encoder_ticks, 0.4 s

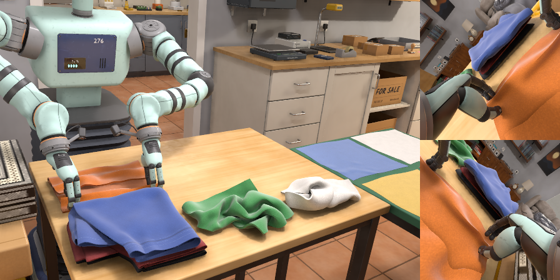R joints 104 52 -118 96 57 -42 108, 601 -141 814, 1 0 -100, 100 6 1, 23, tips 13 23 104, 18 58 105, 4 59 105. L joints 75 29 -64 83 59 -89 93, 609 58 814, 1 0 -100, -100 5 -1, 23, tips 13 -23 103, 18 -58 105, 3 -59 105. Torso joints 191. Base. Camera 1452 -301 1311, -79 49 -37, 51 86 6
3234,2644,702,3142,2695,1567,3271,23,13,23,104,18,58,105,4,59,105,2898,2375,1314,2987,2725,1035,3108,23,13,-23,103,18,-58,105,3,-59,105,191,0,0,2048

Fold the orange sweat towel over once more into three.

3231,2642,701,3140,2695,1569,3270,0,14,33,102,18,51,103,4,56,104,2897,2374,1313,2985,2725,1035,3108,2,14,-38,100,17,-48,103,3,-54,104,191,0,0,2048
